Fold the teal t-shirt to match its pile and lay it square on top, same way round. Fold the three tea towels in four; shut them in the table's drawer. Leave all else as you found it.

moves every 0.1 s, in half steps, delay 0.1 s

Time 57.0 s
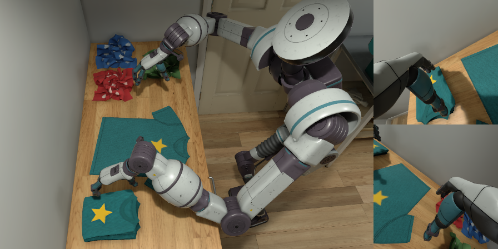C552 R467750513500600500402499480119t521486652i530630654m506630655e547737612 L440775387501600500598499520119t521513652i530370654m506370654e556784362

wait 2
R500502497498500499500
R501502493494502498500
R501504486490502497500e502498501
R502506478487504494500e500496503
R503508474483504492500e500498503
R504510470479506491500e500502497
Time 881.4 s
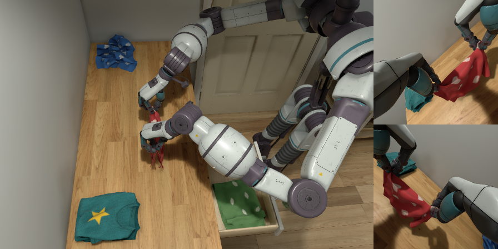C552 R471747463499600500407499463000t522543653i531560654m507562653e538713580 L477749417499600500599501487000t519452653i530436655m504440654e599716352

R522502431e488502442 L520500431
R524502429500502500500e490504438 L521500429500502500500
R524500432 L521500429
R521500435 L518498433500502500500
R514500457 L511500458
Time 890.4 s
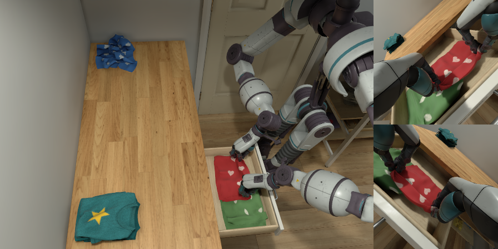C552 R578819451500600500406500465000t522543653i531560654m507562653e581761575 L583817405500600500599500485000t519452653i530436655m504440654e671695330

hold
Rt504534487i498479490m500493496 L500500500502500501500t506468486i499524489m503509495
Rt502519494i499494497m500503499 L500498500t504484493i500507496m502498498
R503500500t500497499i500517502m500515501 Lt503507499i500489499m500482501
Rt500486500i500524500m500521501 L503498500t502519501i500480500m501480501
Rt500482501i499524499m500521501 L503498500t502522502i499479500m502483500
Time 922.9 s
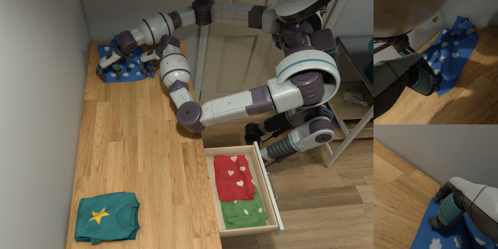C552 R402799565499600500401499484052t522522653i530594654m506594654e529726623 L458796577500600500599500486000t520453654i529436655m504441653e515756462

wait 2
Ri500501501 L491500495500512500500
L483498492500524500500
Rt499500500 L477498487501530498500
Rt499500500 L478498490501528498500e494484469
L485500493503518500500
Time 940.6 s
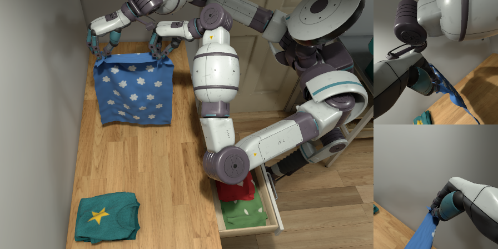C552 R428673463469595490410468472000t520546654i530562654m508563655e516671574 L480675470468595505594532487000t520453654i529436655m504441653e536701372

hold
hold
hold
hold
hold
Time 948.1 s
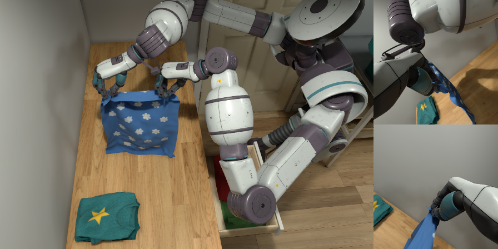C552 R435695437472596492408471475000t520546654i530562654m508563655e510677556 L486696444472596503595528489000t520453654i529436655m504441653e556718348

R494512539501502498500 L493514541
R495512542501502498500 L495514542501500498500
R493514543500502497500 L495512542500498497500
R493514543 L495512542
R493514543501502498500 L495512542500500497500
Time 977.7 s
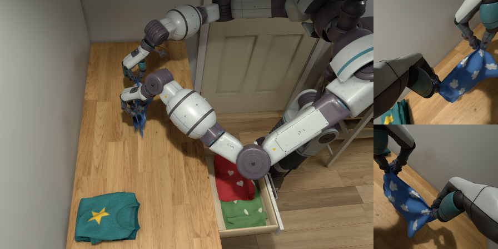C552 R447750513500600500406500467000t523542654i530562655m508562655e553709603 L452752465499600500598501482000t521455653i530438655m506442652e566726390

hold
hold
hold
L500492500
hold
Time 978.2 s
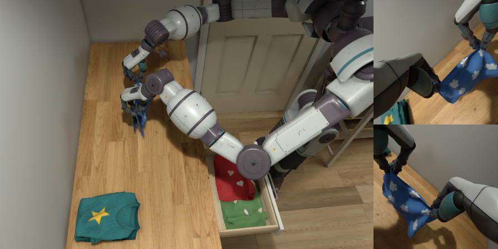C552 R447750513500600500406500467000t523542654i530562655m508562655e553709603 L452752465499600500598501482000t521455653i530438655m506442652e566726390

hold
hold
hold
hold
R499494502
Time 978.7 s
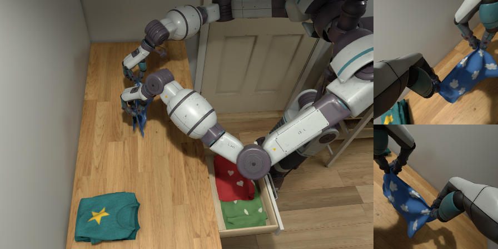C552 R447750513500600500406500467000t523542654i530562655m508562655e553709603 L452752465498600500598501482000t521455653i530438655m506442652e566726390

hold
hold
hold
hold
hold
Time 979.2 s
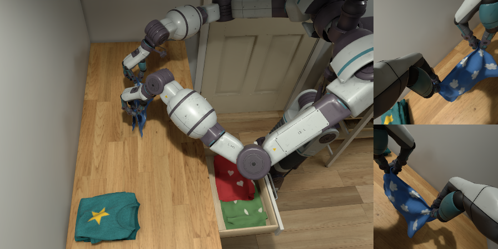C552 R447750513500600500406500467000t523542654i530562655m508562655e553709603 L452752465498600500598502482000t521455653i530438655m506442652e566726390

hold
hold
hold
hold
hold
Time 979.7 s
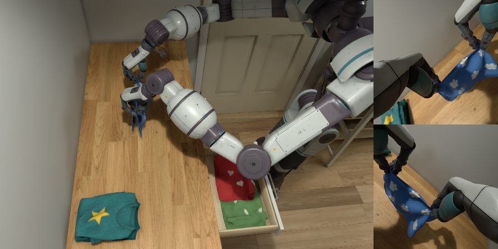C552 R447750513500600500406500467000t523542654i530562655m508562655e553709603 L452752465498600500598502482000t521455653i530438655m506442652e566726390

hold
hold
hold
hold
hold
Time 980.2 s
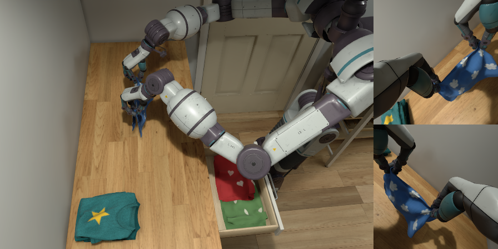C552 R447750513500600500406500467000t523542654i530562655m508562655e553709603 L452752465498600500598502482000t521455653i530438655m506442652e566726390

R509494482500500503500 L511494480500500503500
R522494464499498504500 L523492462502500504500
R530496450498498506500 L530492447501500506500
R530494450499498507500 L530492447501500506500
R529494449498500506500 L530492450501498506500
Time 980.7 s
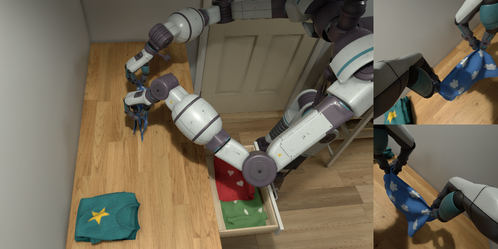C552 R451750505497600499406496466000t523542654i530562655m508562655e553710602 L456751458495600500598504482000t521455653i530438655m506442652e570728384

R528496453498500506500 L529496451502498504500
R528498453498498506500 L528494453502498504500
R528498453499498504500 L529496451501500506500
R529498451499500504500 L529494451501500506500
R527498450498500506500 L530496450502500504500
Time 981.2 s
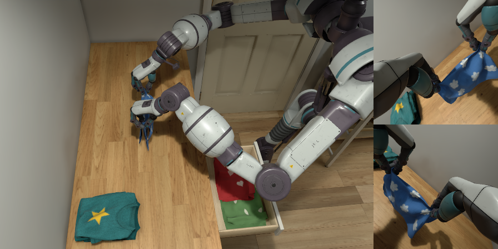C552 R458749493492600497406492466000t523542654i530562655m508562655e553714598 L463751446491600501598509483000t521455653i530438655m506442652e580730372

R529498449498498506500e495510483 L529496451502498504500e540496453
R529500451499498504500 L529498451501498506500e542494451
R529498451499498504500 L529498451
R529500451499500504500 L529498451502500504500
R525498450498500506500 L525498450502500504500
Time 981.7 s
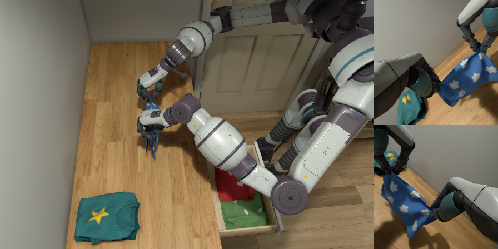C552 R465749480487599496407487465000t523542654i530562655m508562655e552718593 L471750434487599502598513485000t521455653i530438655m506442652e591729361

R521500448498500506500 L521500448501500506500
R520502447499500504500 L518502445
R518502445499500504500e489510466 L518500445502500504500
R518500445499498504500 L518498445502500504500
R517500447499500504500 L520502444501500506500
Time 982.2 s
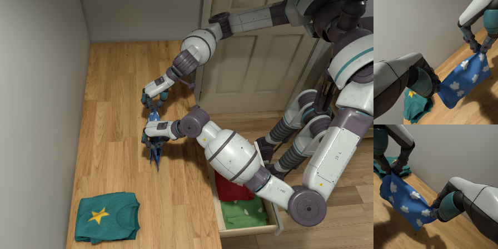C552 R470749467483598494408482466000t523542654i530562655m509563655e551722585 L476750420482598503597518485000t521455653i530438655m506442652e602728351

R520500447499500504500 L520500447501500506500
R520500447498500506500 L520502447
R520500447498500506500 L518498445501500506500
R518502445498500506500e493510461 L518502445
R518502445 L520500447501500506500
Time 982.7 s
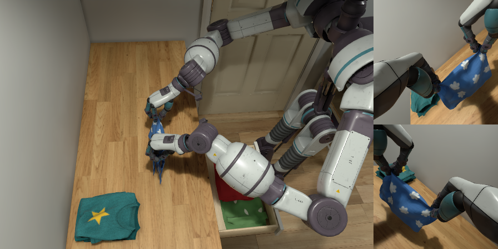C552 R475749455479598493409478466000t523542654i530562655m509563656e549726575 L480750408478598503596522485000t521455653i530438655m506442652e614724342

R518498445499500504500 L519500448
R519500448499500504500 L520502447502500504500
R520502447498498506500 L518500445502500504500
R520500447498498506500 L518498445501500506500e544466468
R520500447498500506500 L519500448501500506500
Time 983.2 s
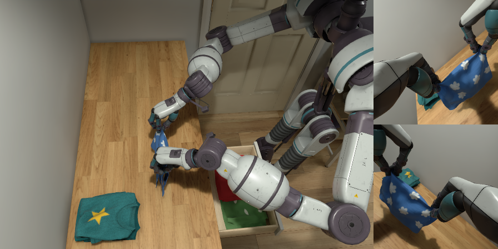C552 R480749439475596491410474466000t523542654i530562655m509563656e548729564 L485750393474596504595526485000t521455653i530438655m506442652e625719334

R518500445e497506456 L518500445501500506500
R518504445499500504500e497506456 L518502445502500504500
R518502445498500506500e497506456 L518500445502500504500
R519500451498500506500 L517502450502500504500
R512500469 L512500469500500503500
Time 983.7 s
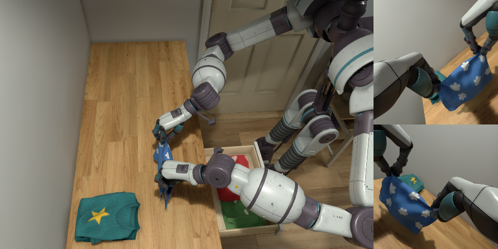C552 R485750426471595490411469467000t523542654i530562655m509563656e547730553 L490750379470595505594530486000t521455653i530438655m506442652e636710328

hold
L500500500
hold
hold
hold
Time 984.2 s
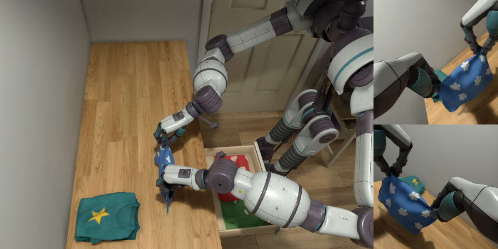C552 R485749423470595490411468466000t523542654i530562655m509563656e547731550 L491750376469595505594531486000t521455653i530438655m506442652e639707326

hold
hold
hold
hold
hold
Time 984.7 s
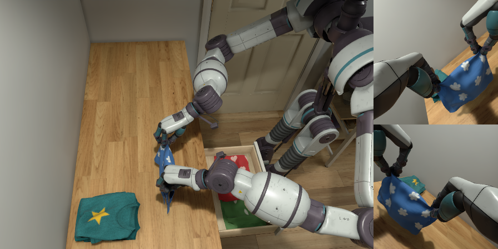C552 R486749423470595490411468466000t523542654i530562655m509563656e547731550 L491750376469595505594531486000t521455653i530438655m506442652e639707326

hold
hold
hold
hold
hold
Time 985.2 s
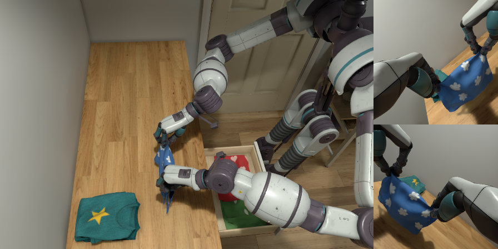C552 R486749423470595490411468466000t523542654i530562655m509563656e547731550 L491750376469595505594531486000t521455653i530438655m506442652e639707326

hold
hold
hold
hold
hold
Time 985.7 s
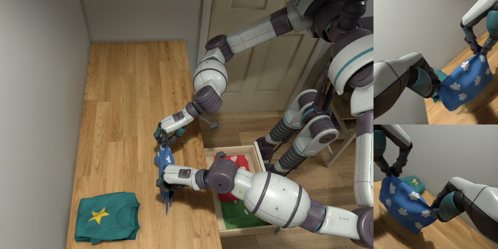C552 R486749423470595490411468466000t523542654i530562655m509563656e547731550 L491750376469595505594531486000t521455653i530438655m506442652e639707326

hold
hold
hold
hold
hold
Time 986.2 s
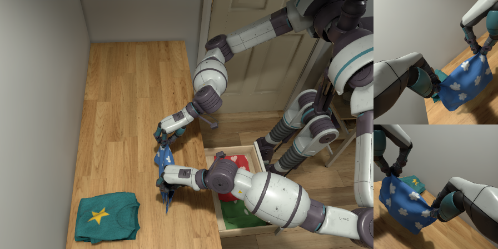C552 R485749423470595490411468466000t523542654i530562655m509563656e547731550 L491750376469595505594531486000t521455653i530438655m506442652e639707326

hold
hold
hold
R504512501 L504512501500500503500
R508522499499500502500 L509522502
R513530500 L512532502500500503500
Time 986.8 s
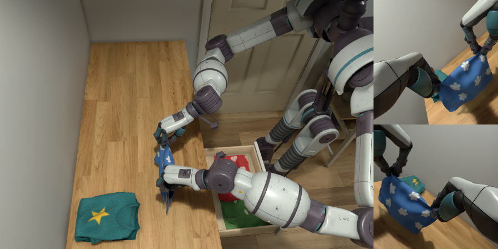C552 R486750423470595489411468466000t523542654i530562655m509563656e547732550 L491751376468595505594532486000t521455653i530438655m506442652e639707326

R510526500497500503500 L510526503
R509526502497500503500 L510528503500500503500
R512530502 L512528502500500503500
R522526502e511512506 L519526502
R529520503e509510508 L527520504
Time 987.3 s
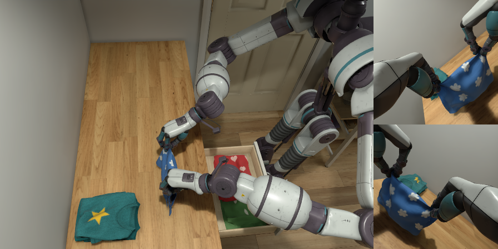C552 R488757423469594488412466467000t523542654i530562655m509563656e551736551 L494758377466594505593534486000t521455653i530438655m506442652e643710326

R534518502501500498500 L535518505500500497500
R536518503 L535518505
R533518504500500497500 L533518504500500497500
R532518505501500496500 L533520504500500497500
R533518504 L533518504500500497500
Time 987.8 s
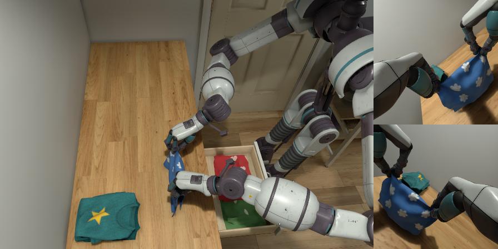C552 R496762424469594488412467467000t523542654i530562655m509563656e554740553 L502763378467594505593533486000t521455653i530438655m506442652e649708325

R533518504503500497500e509510505 L533518504500500497500
R533520504503500497500e507508503 L532520505499500494500
R532520502502500494500e509508502 L530522504498500493500
R530524504503500493500e510510500 L529524503499500492500
R529524503503500493500e511510499 L530524504499500492500
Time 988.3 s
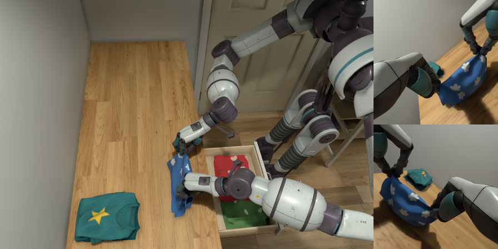C552 R505767425473596490410471466000t523542654i530562655m509563656e557743554 L510768378471596504595529486000t521455653i530438655m506442652e654706324

R530524504503500493500e511512499 L530524504499500492500
R532522502502500491500e510510500 L530522504499500492500
R532522502502500491500 L530524504499500492500
R529522503503500493500 L530522504499500492500
R530524504503500493500 L530524504499500492500
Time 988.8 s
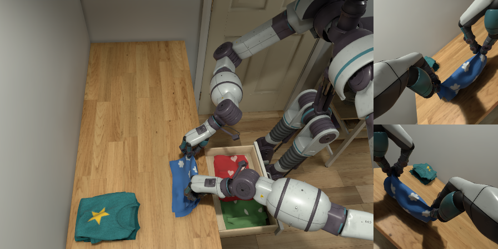C552 R513773426479598492409478466000t523542654i530562655m509563656e560745554 L518775379478597503596523486000t521455653i530438655m506442652e656704323

R532524502503500493500 L530522504499500492500
R532520502503500493500 L532522505498500490500
R532518502503500493500 L532518505498500490500
R533518504503500493500e508508499 L533518504499500492500
R533518504502500491500e507506501 L533518504499500492500
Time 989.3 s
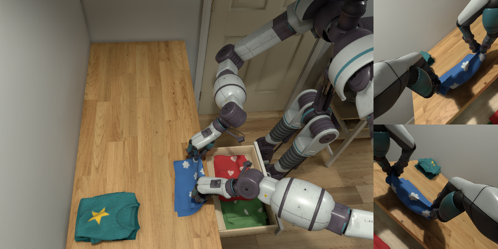C552 R521779427486599495407485465000t523542654i530562655m509563656e563749554 L526780380485599502598515486000t521455653i530438655m506442652e658701322

R533516504502500491500 L532518505499500492500
R533518504505500491500 L532518505499500492500
R533518504505500491500 L533518504499500492500
R532516502503500493500 L532516502499500492500
R522510502502500494500 L519510502
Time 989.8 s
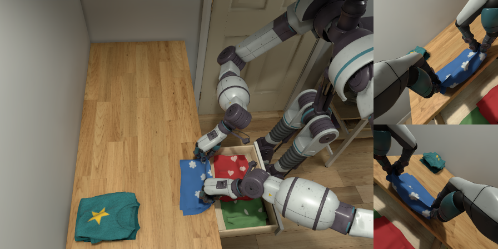C552 R530784428493600497407492465000t523542654i530562655m509563656e566751553 L535785381492600501599508486000t521455653i530438655m506442652e661698321

L509504502500500497500
hold
hold
hold
hold
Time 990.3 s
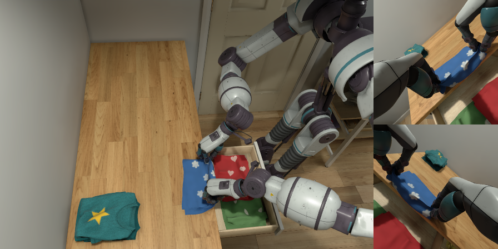C552 R533785428495600498406495465000t523542654i530562655m509563656e567752553 L538786382494600501599506486000t521455653i530438655m506442652e661697321

R500500500
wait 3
R512508502 L510508503
R522516502 L522514505500500497500
R530522504500500497500 L530520504
R530518504e510508503 L529518503500500497500
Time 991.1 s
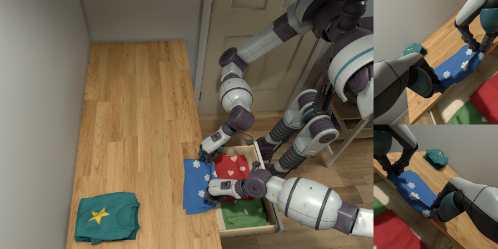C552 R535787428496600498406495465000t523542654i530562655m509563656e568753553 L541788382496600501599504486000t521455653i530438655m506442652e662697321

R530520504503500497500e509506502 L529520503498500496500
R529518503503500497500e510508500 L529520503
R527518501e514510501 L529520503500502497500
R529520503500500497500e513512503 L530520504501502496500
R529520503501500496500e513510503 L527518504501500496500
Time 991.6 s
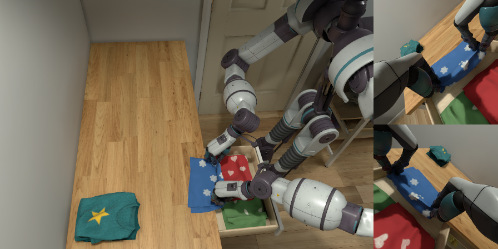C552 R543792429498600499406498465000t523542654i530562655m509563655e571755554 L548793383498600500599502485000t521455653i530438655m506442652e664695321

R530522504 L527520504
R526518503 L526520503500500497500
R526522503 L526522503
R523522503 L524522502
R526524503 L523522503
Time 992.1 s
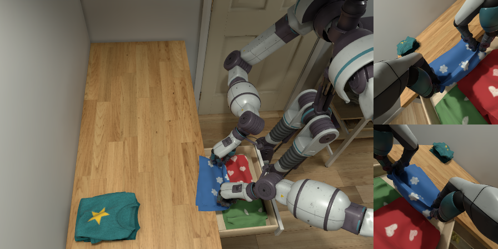C552 R550797430500600500406500465000t523542654i530562655m509563655e575758555 L555798384500600500599500485000t521455653i530438655m506442652e666694320

R525522504 L524522502
R523522503 L523522503
R523522503e509506505 L523522503
R524522502 L526522503
R524522502 L526522503
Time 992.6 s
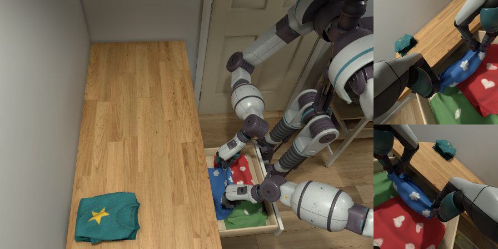C552 R555802431500600500406500465000t523542654i530562655m509563655e579761556 L561803385500600500599500485000t521455653i530438655m506442652e669694321

R526520503 L526522503
R527520504 L526520503
R527518504 L526518503
R529520503 L527518504
R529518503 L527518504
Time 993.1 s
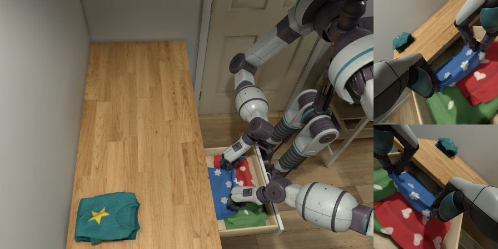C552 R563808432500600500406500465000t523542654i530562655m509562655e583763557 L568809385500600500599500485000t521455653i530438655m506442652e672695321

R529518503e513506503 L529518503
R529518503e510504503 L529516503
R527518504 L529516503
R529518503 L527518504
R529518503 L527518504
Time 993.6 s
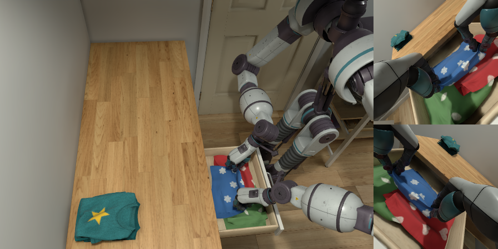C552 R570813432500600500406500465000t523542654i530562655m509562655e587765558 L575813386500600500599500485000t521455653i530438655m506442652e676695322

R529516503 L526516503
R517512504 L517510501
L507504501
hold
hold
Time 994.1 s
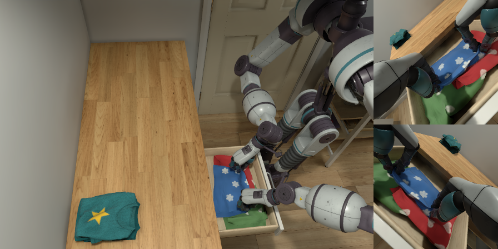C552 R574815433500600500406499465000t523542654i530562655m509562655e591767559 L580816387500600500599500485000t521455653i530438655m506442652e680696323

hold
hold
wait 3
R501500498t502535485i499479490m498490493 Lt504470488i499521490m500503498
R503498500t500517493i500499499m498503497 Lt502487495i500504497m500490501
Rt499495498i500516500m498517499 L503498500t501508500i500484500m500482502
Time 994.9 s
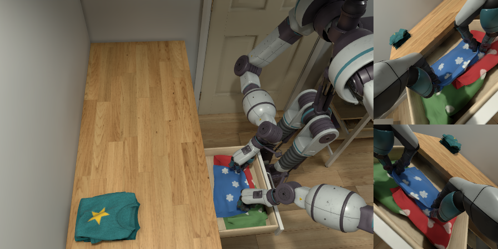C552 R574815433500600500406500465000t523542654i529563655m507563655e591767559 L580816387501600500599499485000t520455653i529437655m506442651e680696323

R503498503t499487500i500522500m500523501 Lt501516501i501478500m500478503
Rt499482501i500522499m500519500 L504498501t501520502i500478499m500480502
R503500500t499489501i500513499m500510500 Lt500512501i500488500m500487501
R503498500t500497500i500504500m500503500 L502498501t500503500i500497500
Ri500499500 L502498501m500498500
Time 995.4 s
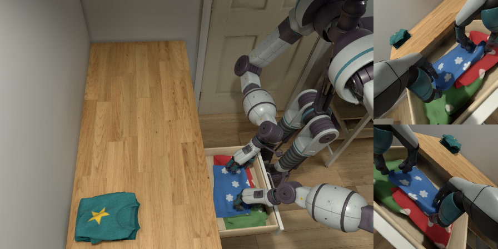C552 R575815433500600500406500465038t521529653i530587654m506587654e591767559 L580816387500600500599499485037t521471653i530413654m506414654e680695323

R503498500t500501500m500499500
L503500500
hold
hold
hold
R500496500 L500496500
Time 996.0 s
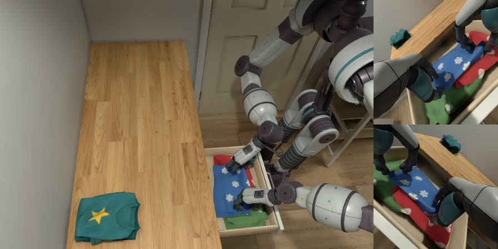C552 R575815433500600500406500465036t522530653i530586654m506586654e591767559 L581816387501600500599499485036t521470653i530414655m506413654e680695323

R499482502e490496500 L500480500
R499464502e486494499 L499464502
R497454500e485494496 L497454500
R497452500e488494493 L500454500
R497454500e488494493 L499454502
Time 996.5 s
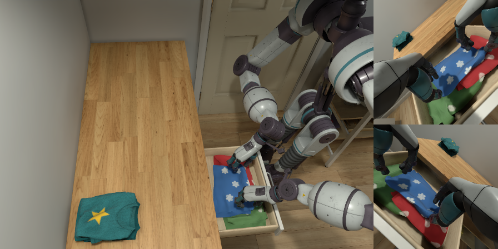C552 R575809433500600499406499465036t522530653i530586654m506586654e589766558 L581809387500600500599500485036t521470653i530414655m506413654e677688321

R496454502e487494494 L497454500
R487456513499498502500e484490507 L496456502500502503500
R476456524499496504500e478484524 L493456505501504506500e424410483
R466456532499496504500e475478531 L491458508501506506500e412406488
R466456532499496504500e475478531 L488456506501506506500
